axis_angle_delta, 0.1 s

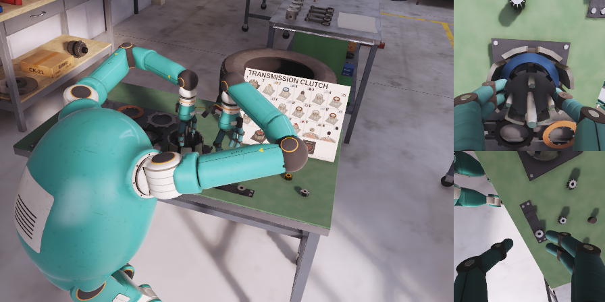R 380 -153 171, 1 0 -100, 99 13 1, 52, tips 0 -35 145, 12 34 146, -12 35 147. L 405 92 77, -1 -1 -100, -86 -50 2, 68, tips 0 43 145, 12 -42 147, -12 -42 147. Base. Camera -438 -933 945, 59 57 -57, 73 -68 8

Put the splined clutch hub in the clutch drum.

right position: 0.0 0.0 0.0; gripper: 5.2; thumb: 0.0 0.0 0.0; index: 0.0 0.1 0.0; middle: 0.0 0.0 0.0
left position: 0.0 0.1 0.0; rotation: -0.84 -0.53 0.12 0.1; gripper: 5.4; thumb: 0.0 -3.4 -0.9; index: 0.0 2.8 -0.6; middle: 0.0 2.8 -0.6
base: 0.0 0.0 0.0
